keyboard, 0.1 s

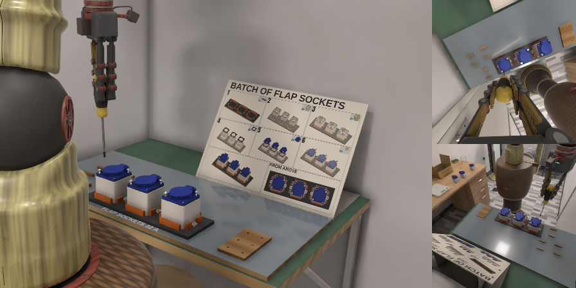R -253 268 1174, 1 100 0, 57 -1 -82, 31. Camera 559, 1 31 95, 100 -5 0

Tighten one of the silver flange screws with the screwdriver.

> a3 f1 q1 x9
